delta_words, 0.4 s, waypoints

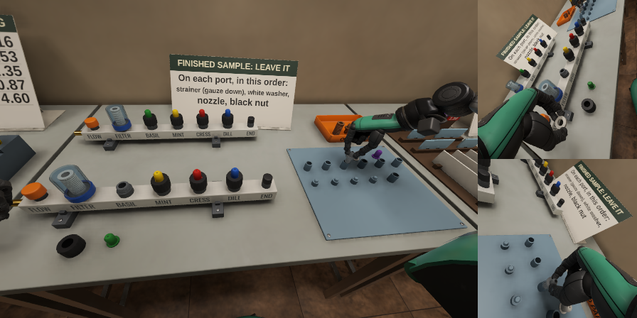R 348 343 404, -1 100 0, -74 0 68, 0, tips 15 35 124, 17 56 126, 6 44 68, -10 40 61, -21 39 55. L -392 291 148, 1 100 0, -63 1 -78, 18, tips 15 -29 124, 24 -63 126, 6 -63 125, -10 -42 57, -22 -41 52. Base. Head -19 36. Camera 408, 3 69 72, 100 -5 0

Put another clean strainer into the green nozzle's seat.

R left 10 up 59 near 3 tipaway 0 close 1t501515495i502485494m500500497r500501497l500501497 L right 0 close 15t500495499i500502499m500502499r500501500l500500500 B500500500
